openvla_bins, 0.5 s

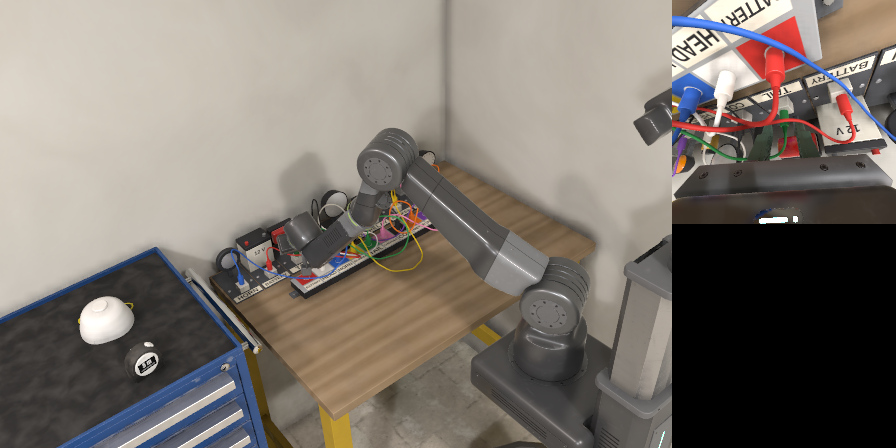R -107 64 1850, -12 22 97, -96 24 -17, 32. Base. Camera 1205, -9 -80 -59

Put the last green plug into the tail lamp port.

141 83 60 83 125 106 74 128 128 128
